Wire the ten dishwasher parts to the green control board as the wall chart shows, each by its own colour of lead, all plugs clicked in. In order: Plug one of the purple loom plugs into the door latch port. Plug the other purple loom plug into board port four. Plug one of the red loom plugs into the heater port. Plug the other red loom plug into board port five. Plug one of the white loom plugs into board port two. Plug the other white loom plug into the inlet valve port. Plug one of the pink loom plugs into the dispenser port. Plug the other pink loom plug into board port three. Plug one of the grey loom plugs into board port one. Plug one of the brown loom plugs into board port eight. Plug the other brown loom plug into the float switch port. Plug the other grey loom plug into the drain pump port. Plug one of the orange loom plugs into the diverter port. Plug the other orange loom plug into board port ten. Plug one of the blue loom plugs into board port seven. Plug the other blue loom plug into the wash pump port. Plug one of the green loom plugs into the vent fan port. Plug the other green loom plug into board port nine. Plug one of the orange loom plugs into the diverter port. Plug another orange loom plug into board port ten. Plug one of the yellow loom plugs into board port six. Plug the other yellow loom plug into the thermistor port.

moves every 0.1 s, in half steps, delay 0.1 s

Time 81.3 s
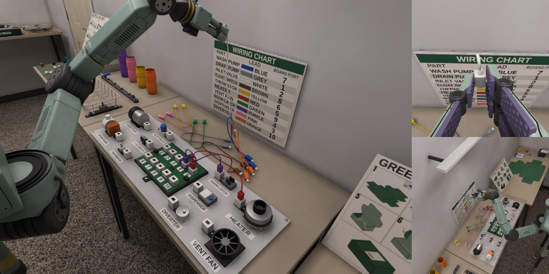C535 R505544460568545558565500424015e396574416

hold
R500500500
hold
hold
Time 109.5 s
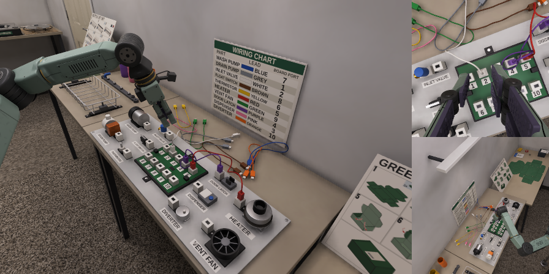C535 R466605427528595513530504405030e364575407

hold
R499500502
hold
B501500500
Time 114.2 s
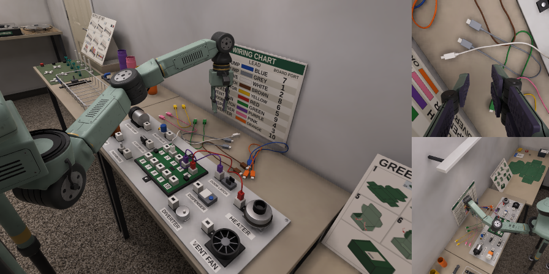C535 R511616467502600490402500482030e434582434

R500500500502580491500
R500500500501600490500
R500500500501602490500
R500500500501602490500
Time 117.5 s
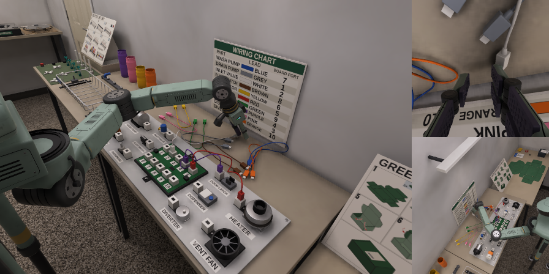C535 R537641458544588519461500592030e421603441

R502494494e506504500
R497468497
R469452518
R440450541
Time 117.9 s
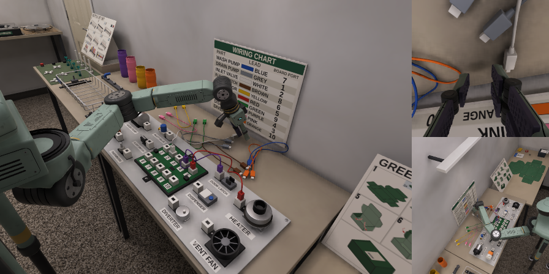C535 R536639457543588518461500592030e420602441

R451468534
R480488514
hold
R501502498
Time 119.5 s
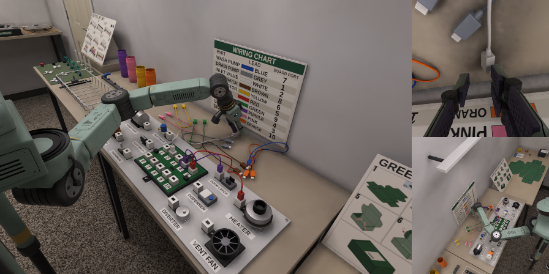C535 R533642466542588521455500589030e419603441

R496508507500500500500
R498486506
R495466503
R477452496
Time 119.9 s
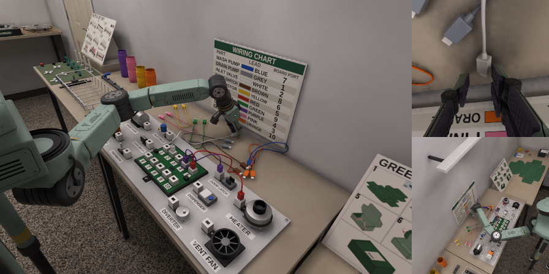C535 R532641467542588521455500589030e418602441

R460452491
R467466492
R486486495
hold
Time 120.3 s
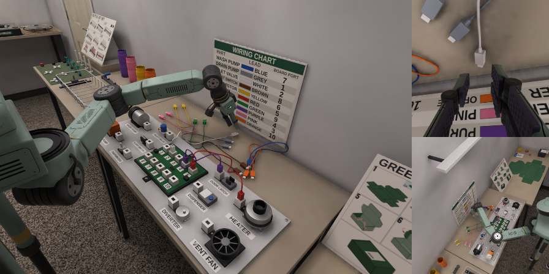C535 R526633465542588522455500589030e413599441

hold
hold
hold
hold
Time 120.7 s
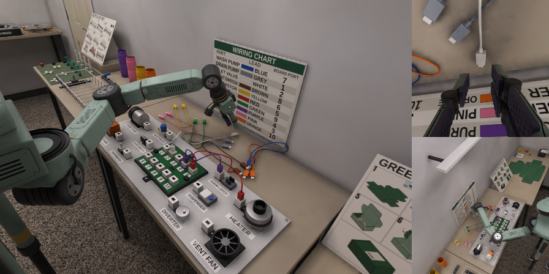C535 R526633465542588521455500589030e413599441

hold
hold
hold
hold
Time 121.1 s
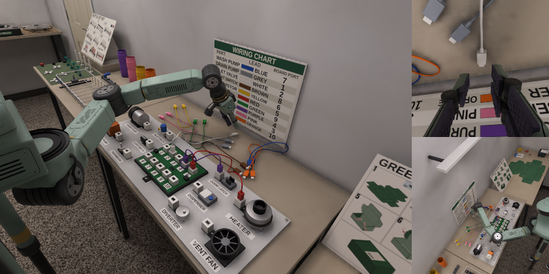C535 R526633465542588521455500589030e413599441

R500534503500498500500e496526502
R499566504
R500570503500498500500
R502544501
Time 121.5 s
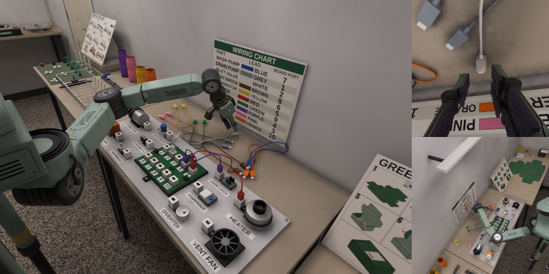C535 R526642466541588521454500589030e412605442

R500522500
hold
hold
R500504500500500500470
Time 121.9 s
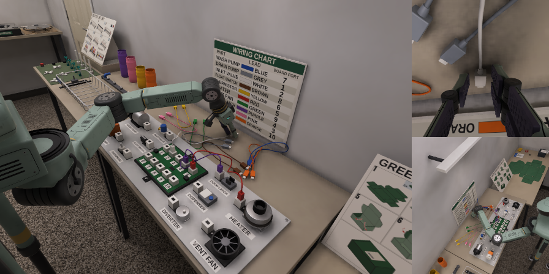C535 R526645466542588522454500589030e412606442

hold
hold
hold
R501504498
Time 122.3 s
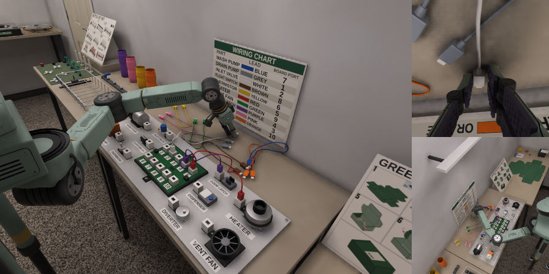C535 R526645466542588523453499588016e412606442

hold
R501498498499500502500
R503466500492500512500
R504432501487500521500
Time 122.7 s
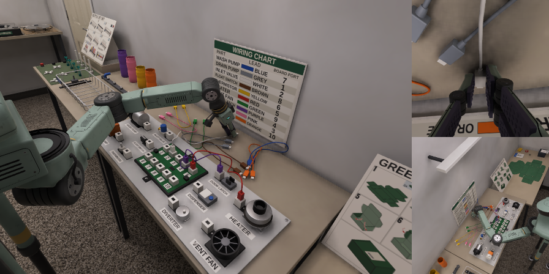C535 R526645466541588522453500588015e412606442

R503436500490500518500
hold
hold
hold
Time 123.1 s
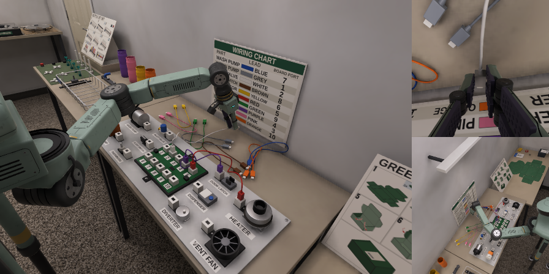C535 R527635466532593517454500589015e420598440

hold
R500468500
R500436500
R500416500
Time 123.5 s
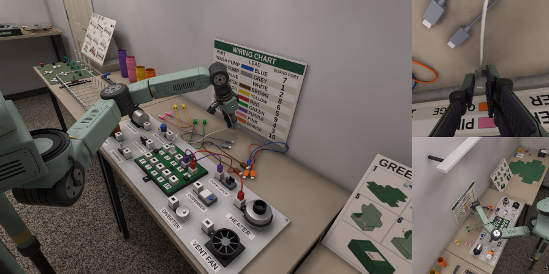C535 R527634466532593517453500588015e420597440

R500418500
R502422501
R500426500
R501450498
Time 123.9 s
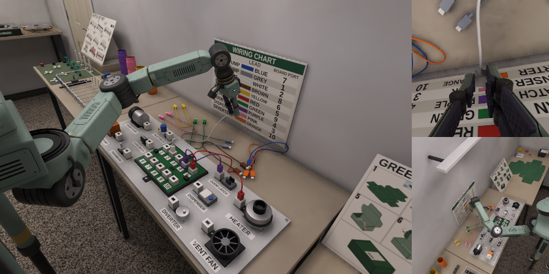C535 R527615466532593516453501588015e424586438

hold
hold
hold
hold
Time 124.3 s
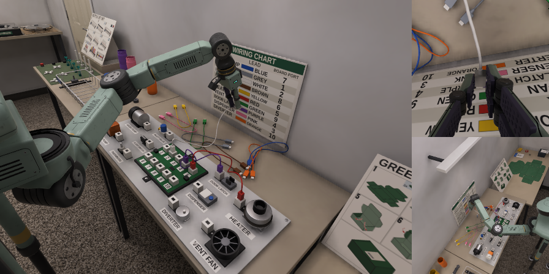C535 R527611466532593517453500588015e424584437

hold
hold
B494502500
B482506500
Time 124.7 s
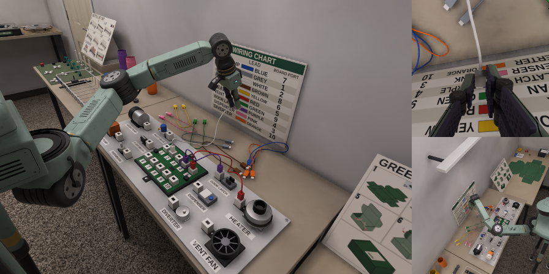C535 R527611466532593517453500588015e424584437

B466510500
B455514500
B450516500
R497496500 B457514500
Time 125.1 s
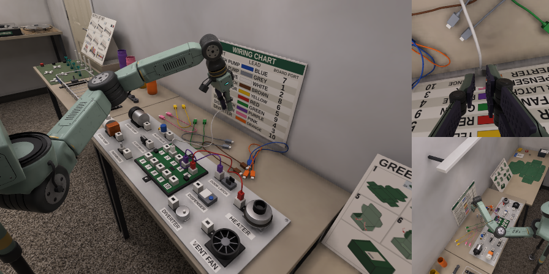C535 R516611461532593517453500588015e413585432

B469510500
B487504500
hold
hold
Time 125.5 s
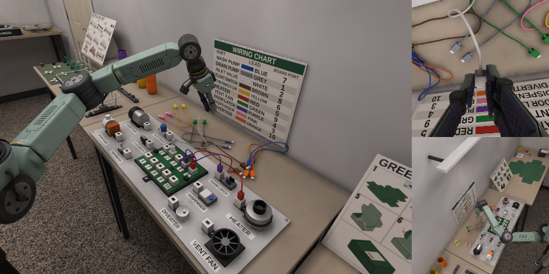C535 R502610455533593517453500588015e400584426

hold
hold
hold
hold
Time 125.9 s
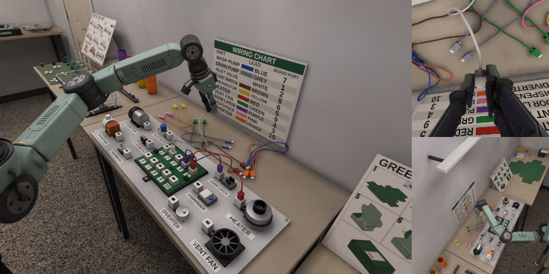C535 R503611456532593517453500588015e400584427

hold
R499498502500498500500
R497498503499494502500
R495498506497490503500
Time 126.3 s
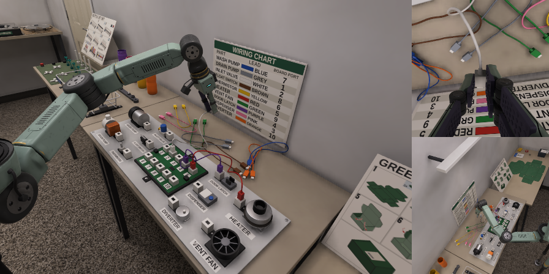C535 R503611456532593517452500588015e400584427

R492498509499484504500
R488496514498478506500
R485498517496472507500
R483498520492464509500
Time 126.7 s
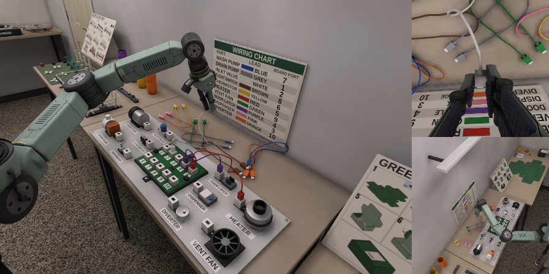C535 R501610458527595519442500581015e402583426

R480498523491456511500
R476496524489452512500e527476484
R475498523488450511500e529476483
R473496522486450509500e530480484
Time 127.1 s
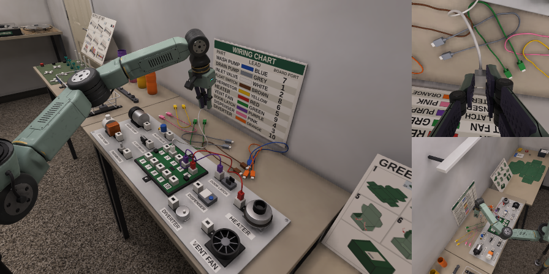C535 R496610463514597518419500559015e406579423

R473498519484450510500e533488484
R473496519482448508500e537488482
R474498517481448507500e537492482
R474498514479446506500e536496484
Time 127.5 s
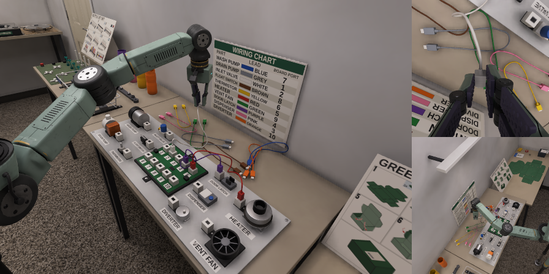C535 R490609467502600507402501522015e415576419

R472498513478442504500e533500484
R468496512475434502500e530504487
R467496511471426496500e512508495
R466498508470424492500e482508511
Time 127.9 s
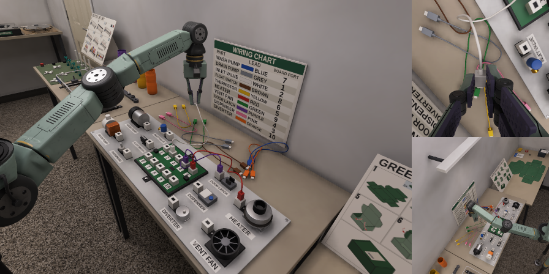C535 R484608469503599490403500475015e420576417

R469500508472430489500e446508528
R475500504477438487500e420506536
R476500503479440484500
R477500499480442483500
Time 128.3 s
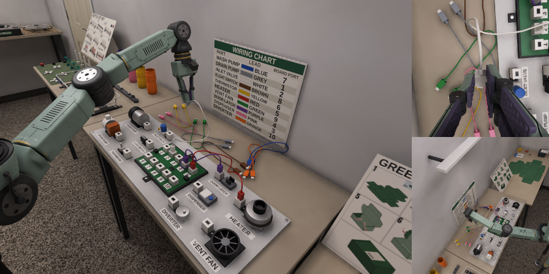C535 R479608470517596478422500438015e411577421

R477498499485444481500
R479498497486444480500
R480498496487446478500
R480500496490448478500
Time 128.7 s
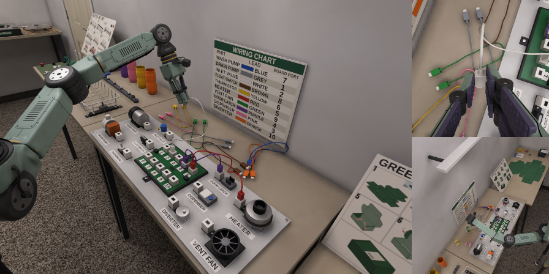C535 R475608470538590480453500412015e388580427

R480500493491450476500
R478502491494450476500e392522493
R478500491496452478500e397522487
R480502490499454477500e404518479
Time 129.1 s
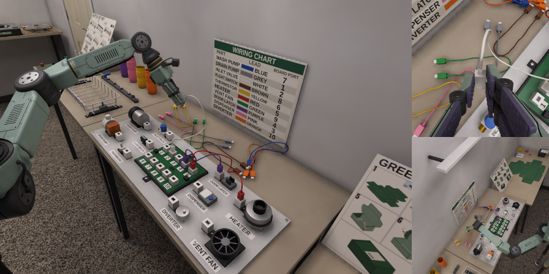C535 R470609468558581495492500400015e360584426

R479502487500454476500e406510473
R476502485501456477500e413504469
R475502483503458479500e421498465
R476504482504464480500e430500465
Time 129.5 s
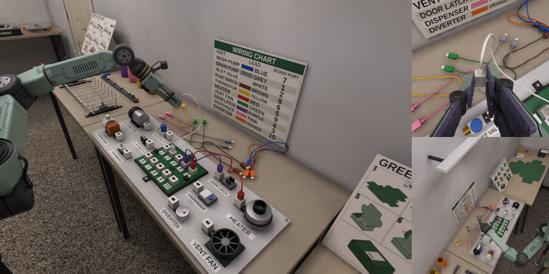C535 R466609466568572514520500402015e346585421

R479506482506468481500e443500468
R482506481505472483500e453500472
R483504483505476486500e463496475
R483504483505478488500e467494477
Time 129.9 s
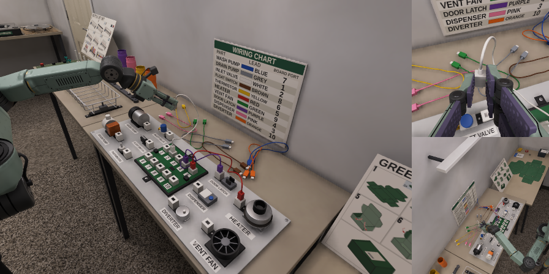C535 R461610462572561534543500410015e332584413

R485504481504480490500e473492479
R487504481504484490500e479490482
R488504484505486491500e480490483
R489504485505488494500e486490485
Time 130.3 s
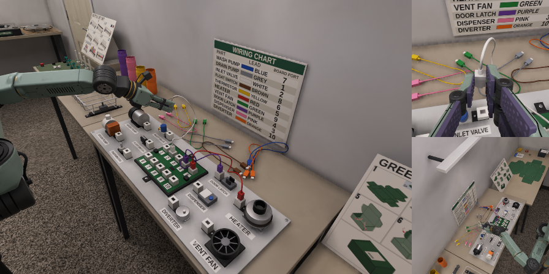C535 R459611458571555544553499415015e328583410

R489506485504490495500e486496488
R491506486502492494500e488496489
R491504489502494494500e489496491
R495504490503494497500e492496493
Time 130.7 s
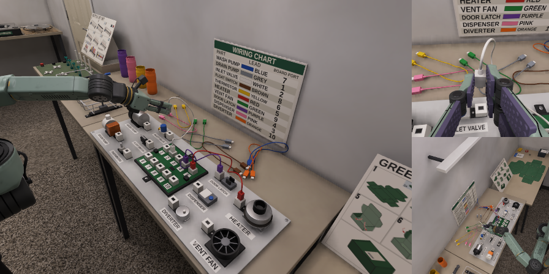C535 R457612455570551550559499419015e325582407

R495504493503496497500e495498496
R497504495501496498500e497500497
R497502497501498498500e498500499
hold
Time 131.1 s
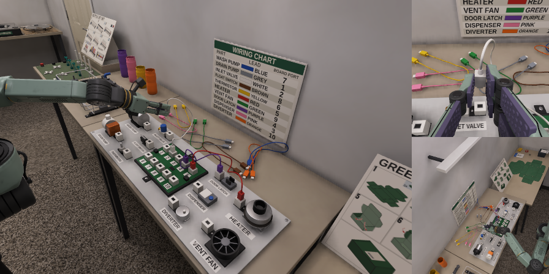C535 R456613454569549553561499421015e324581406

hold
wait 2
R500498500
R502494501
R502494501
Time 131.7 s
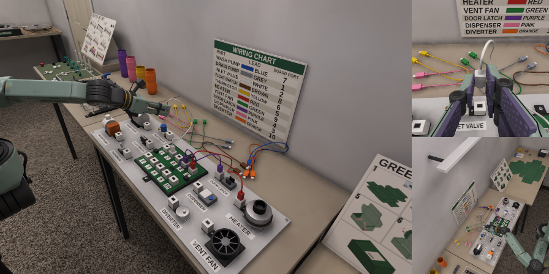C535 R456612454569549553561499421015e324581406

hold
hold
R500534500
R500574500498498499500
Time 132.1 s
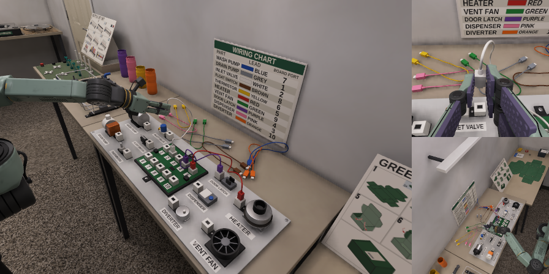C535 R456612454569549553561499421015e324581406

R502596501498496499500e499578523
R503594500e506576521
R501562498500498500500e504548511
R500534497e500528506
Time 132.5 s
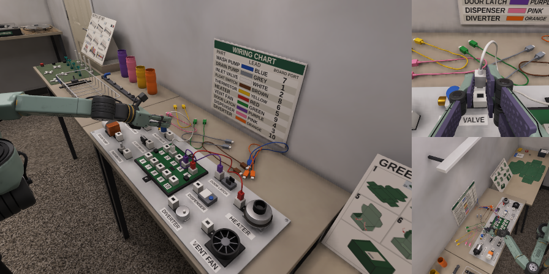C535 R456630454569548554563498422015e324597411

R499514502
R500510500
R500512500499500502500
R500514500
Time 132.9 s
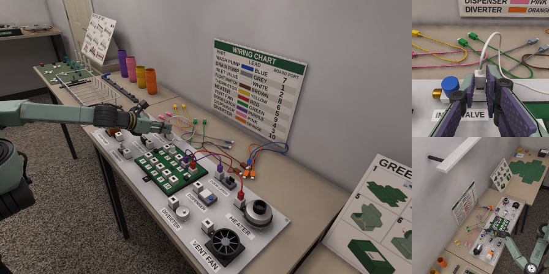C535 R456633454568548555563498422015e324599411

R500518503496500505500
R502524504495500506500
R503524503
hold
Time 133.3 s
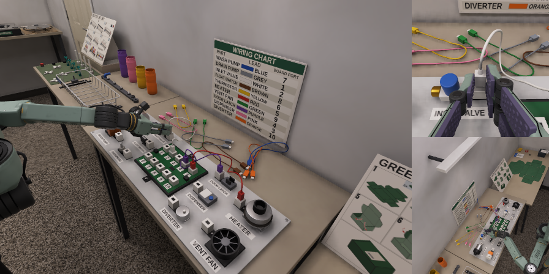C535 R456635454568550554563499422015e325599411

R502512501497500503500
hold
hold
R502504501497500503510
R502498501497500503511
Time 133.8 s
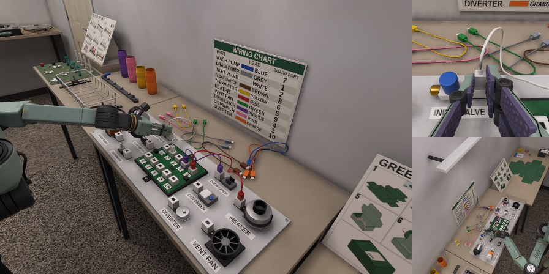C535 R456636454568550554563499422015e325600412

hold
R501496498
hold
R495496496
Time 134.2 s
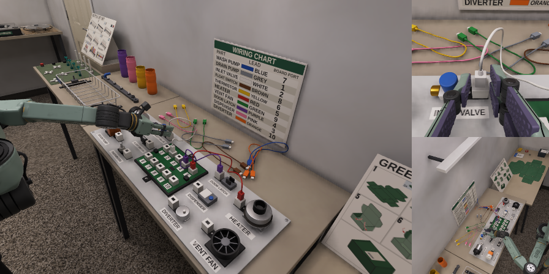C535 R456636455567552553563499422026e326598412

R470478476e471472472
R446456458500500503504
R454438468501508514500
R482436487503516527500e505384464
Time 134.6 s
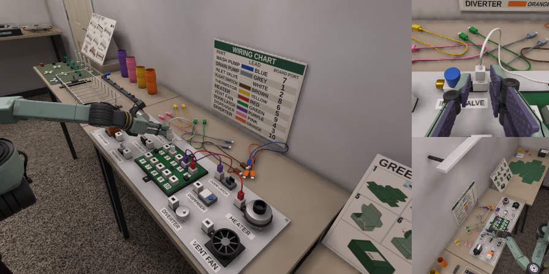C535 R451631450567552553563499422026e321593407

R500434503503520532500e523412486
R505432504503522532500e526460504
R503430503503522532500e525490520
R502432501503524532500e533496526
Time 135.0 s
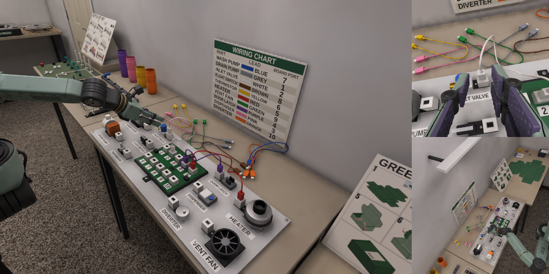C535 R449618449561564547551513415030e323576402

R503434503502526531500e538502533
R503434503500526530500e545492531
R506434505500526530500e551478526
R509438511502526528500e560480532
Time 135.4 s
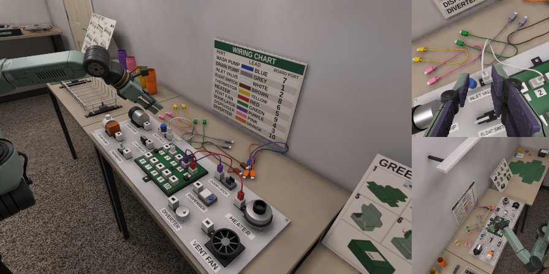C535 R449604449553576537531523408030e330575408

R517444523502528528500e574492543
R526458537499530528500e585492543
R533476547497530527500e595504546
R537490554497530524500e601508543
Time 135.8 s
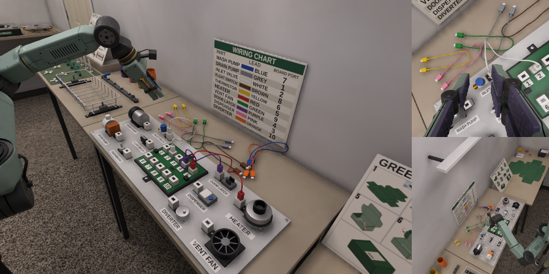C535 R453591455542587525503527404030e349572418

R540500557497530524500e601502533
R540502557497530524500
R539510556497532524500
R534516552497530521500
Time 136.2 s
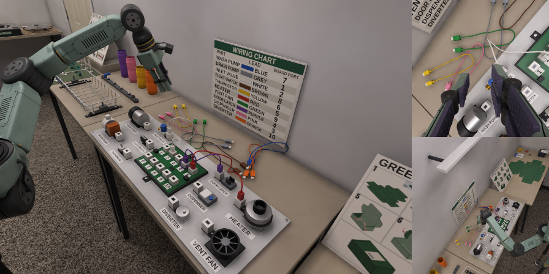C535 R461591466531594514477521405030e371572424

R522516533499518513500
hold
hold
R499500502
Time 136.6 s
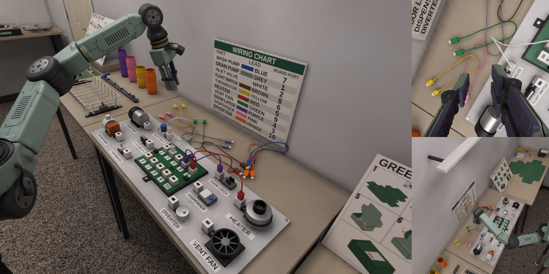C535 R465593471525597509465518408030e379572424

R500500503500500500500
hold
R500500500 B501502500
B501508500
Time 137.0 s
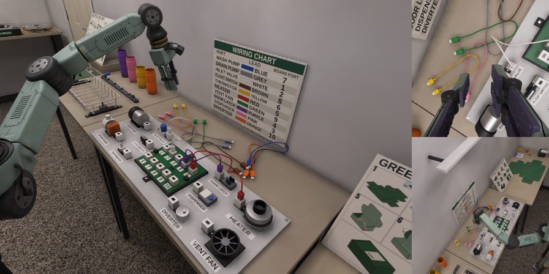C535 R465593471525596509465518408030e379572425

B501517500
B500526500
B500533500
B501537500
